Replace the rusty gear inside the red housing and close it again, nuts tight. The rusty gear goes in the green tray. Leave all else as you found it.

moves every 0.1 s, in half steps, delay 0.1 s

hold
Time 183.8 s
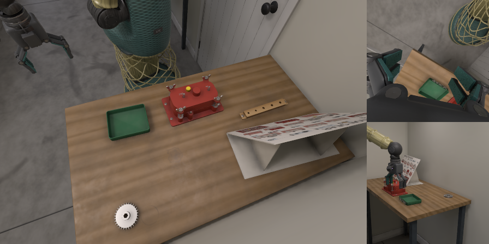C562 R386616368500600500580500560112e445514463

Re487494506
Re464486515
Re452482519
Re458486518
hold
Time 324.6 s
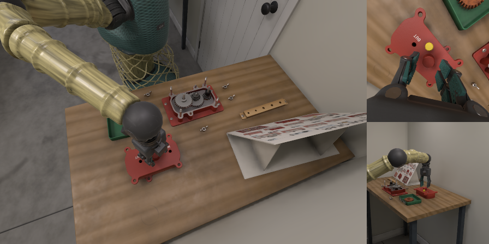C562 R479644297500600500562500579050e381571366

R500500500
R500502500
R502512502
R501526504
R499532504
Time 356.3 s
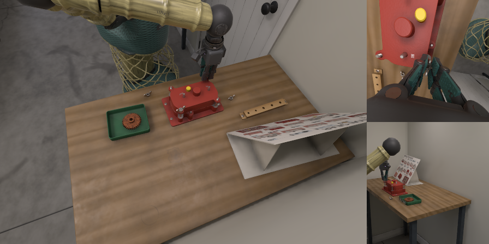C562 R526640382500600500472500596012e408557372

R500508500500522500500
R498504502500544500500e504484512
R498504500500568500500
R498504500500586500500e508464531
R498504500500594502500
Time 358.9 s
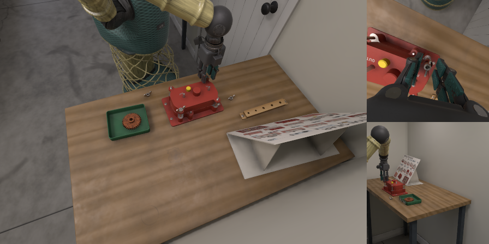C562 R526640382500600500586500552034e414540388

R498476500500466500500e484514484
R498478498500468500466e483516482
R494486499500468500500e484516484
R488492498500466500500e480516485
R479496497500466500500e473518481
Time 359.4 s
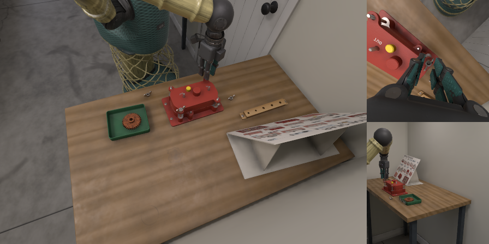C562 R525635382500600500565500576000e409543383

R473500494500466500500e469520480
R473504494500466500500e469522480
R475506495500468500500e471522482
R481516497500478500500e482518484
R486524502500488500500e492512489
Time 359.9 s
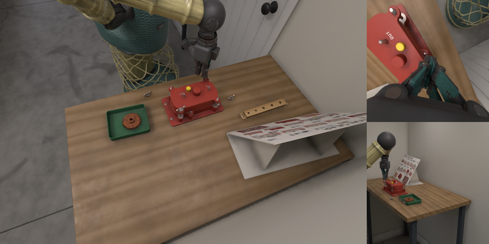C562 R518636380500600500539500592000e401549378

R495518521e500502498
R501506540500498500500e507492507
R514498546e522486513
R530498540e536486513
R551500519e555492507
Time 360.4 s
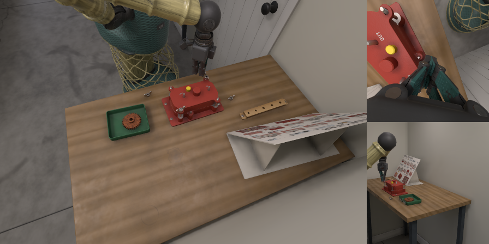C562 R518639386500600500536500593000e402548379

R566500497500500500500e565500501
R571500476e566506499
R564502465e558512496
R536500457e531514490
R510500452e504514487
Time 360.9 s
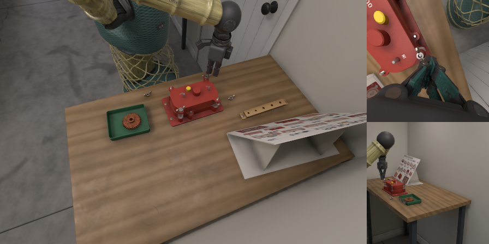C562 R535639384499600500536500593000e420549379

R485500452e480512487
R468500460e466512487
R449500483e448506491
R434500505e435500497
R429498524e434496503
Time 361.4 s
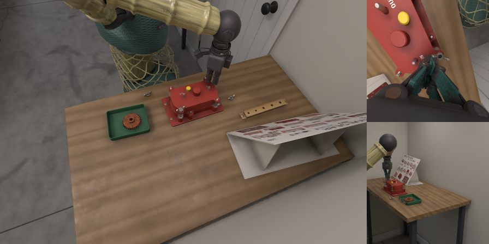C562 R530639375500600500536500593000e413551377

R436498537e440494506
R464500545e469490508
R491500550e500486512
R515500548e522486513
R532498542e538488511
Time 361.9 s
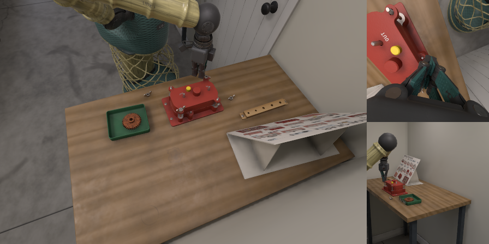C562 R517639384501600500536500593000e401549378

R553498521e555492507
R566500497e565498503
R571502476e566506497
R564502465e558512494
R536500457e531514492
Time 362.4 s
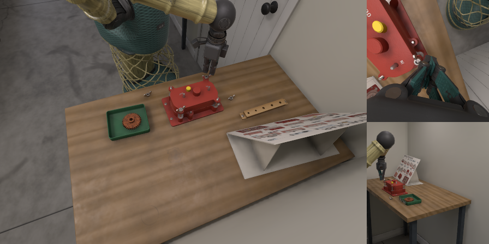C562 R531639387500600500536500593000e416547380

R510500452e502514488
R486500454e480514487
R468500460e466510487
R449500483e448504491
R436498505e437500497
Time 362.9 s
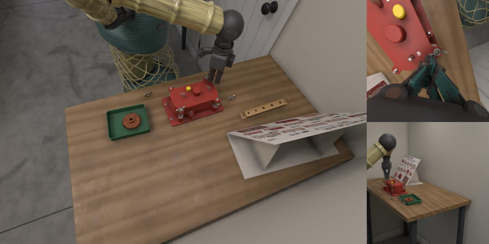C562 R533639375500600500536500593000e416551377

R436500519e440498502
R447500525e452496505
R465500521e468496504
R480498515e480498503
R489498508
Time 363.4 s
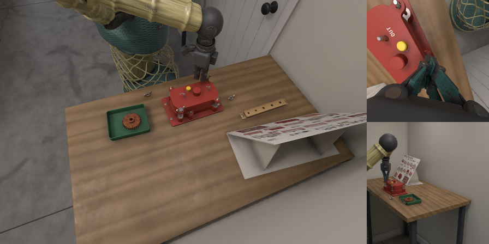C562 R518639379501600500536500593000e401550377

hold
R500500502
hold
hold
R501500510
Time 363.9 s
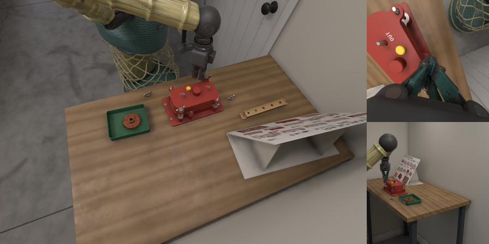C562 R517639380500600500536500593000e401550377

R503500520
R504500528
R504500532
R515498538
R531498538e535490507
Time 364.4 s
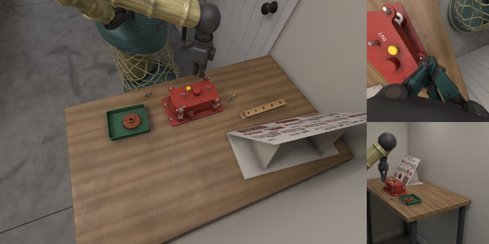C562 R517640385500600500536500593000e402548379

R551500519e553496503
R564502493e563502499
R569502474e562508498
R564500465e556512494
R536500457e529514490
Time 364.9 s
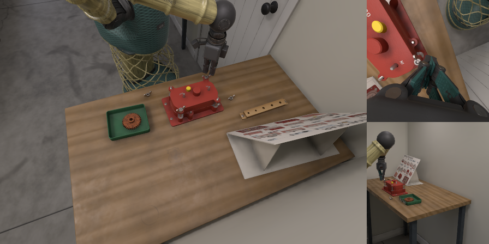C562 R531640387500600500536500593000e416547380

R508500453e502514488
R486500454e482512486
R470500460e468510488
R451500482e449506493
R434500505e435500497
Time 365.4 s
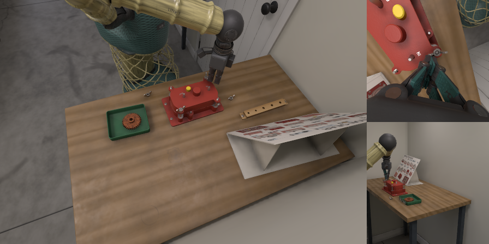C562 R531640375500600500536500593000e413551377

R427498524e432496501
R436498537e440494506
R464500545e469492508
R493500549e497488510
R515500548e522484513
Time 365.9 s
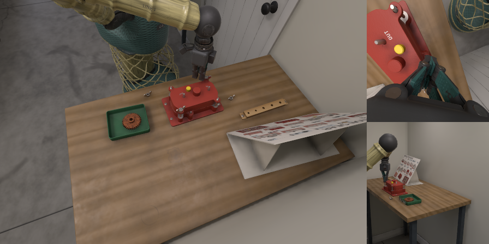C562 R517640383501600500536500593000e401549378

R532498542e538486513
R551498521e555492507
R566500495e565500501
R571502476e566506497
R566502465e558512496
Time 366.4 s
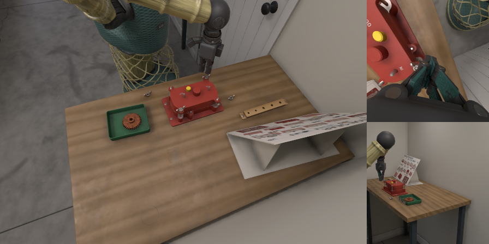C562 R529640388500600500536500593000e416547380

R538500456e531514492
R510500452e504514487
R485500452e480512485
R472500459e468512486
R469500478
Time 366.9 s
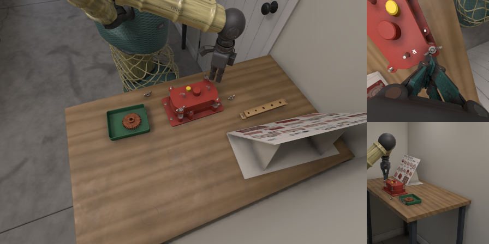C562 R534640377500600500536500593000e418550377

R471498496
R482486502
R492474503500498502534
R497478505500486502500
R497492508500472500500
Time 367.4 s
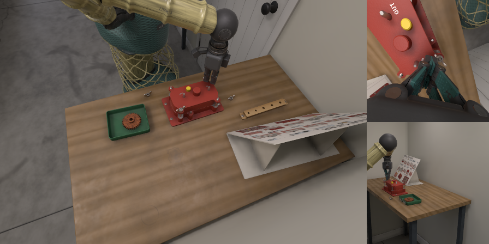C562 R529637375500600500535500594000e412550377

R495498511500466500500e492516487
R496498515500466500500e492516487
R497500519500466500500e495512491
R497500521498466500500e495510491
R496498517500466500500
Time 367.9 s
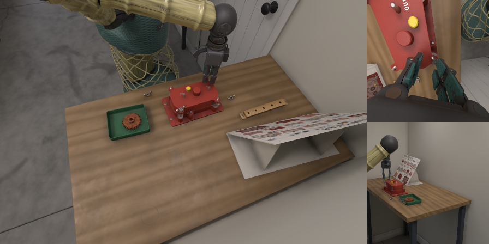C562 R528636378500600500504500600034e410554374

R496498515500466500500
R496500513500466500500
R497500510500466500500
R499500506500466500500
R499500504500468500500
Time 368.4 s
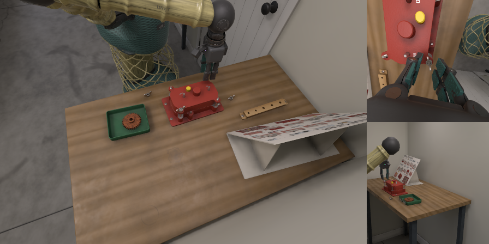C562 R527636382500600500471500596034e408556372

R498500502500480500500e497514490
hold
hold
hold
R500504502500488500500
